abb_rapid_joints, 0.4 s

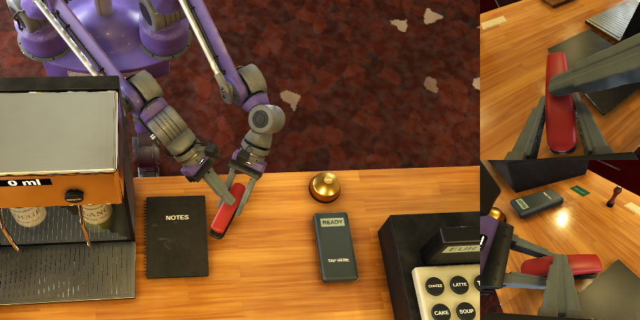R joints -37 31 102 12 34 158, 558 318 96, 50 59 -63, 76 -64 0, 0. L joints 28 19 115 49 62 107, 556 324 49, 63 -37 -68, -50 -87 0, 37. Torso joints 276. Camera 1178 175 1465, -47 11 -88, 8 99 9
T_ROB_R: MoveAbsJ [-37.2,30.6,102.2,12.0,34.2,157.7], vmax, fine, tool0;
T_ROB_R: g_MoveTo 0.0;
T_ROB_L: MoveAbsJ [28.1,18.8,115.2,48.8,62.1,107.3], vmax, fine, tool0;
T_ROB_L: g_MoveTo 37.3;
Set_torso [275.6];

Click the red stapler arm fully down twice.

T_ROB_R: MoveAbsJ [-37.2,26.1,98.0,12.1,35.2,157.7], vmax, fine, tool0;
T_ROB_R: g_MoveTo 0.2;
T_ROB_L: MoveAbsJ [28.3,18.2,114.7,49.8,62.0,106.9], vmax, fine, tool0;
T_ROB_L: g_MoveTo 27.3;
